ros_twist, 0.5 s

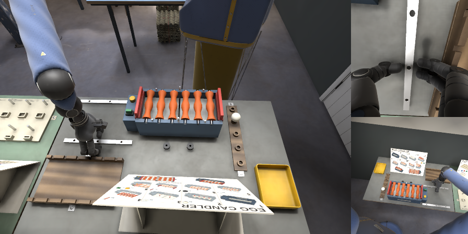R 783 -345 824, 0 0 -100, 96 30 0, 31, tips 0 -28 158, 15 26 160, -15 26 160. Base. Camera 1013 112 1570, -52 -20 -83, -34 94 -2

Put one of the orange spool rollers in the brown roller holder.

twist: {linear: {x: -0.001, y: 0.000, z: 0.146}, angular: {x: 0.00, y: 0.00, z: 0.00}}
gripper: {position: 0.031}
thumb: {thumb_x: 0.000, thumb_y: 0.000, thumb_z: 0.000}
index: {index_x: 0.000, index_y: 0.000, index_z: 0.000}
middle: {middle_x: 0.000, middle_y: 0.000, middle_z: 0.000}
cmd_vel: {linear: {x: 0.000, y: 0.000}, angular: {z: 0.000}}
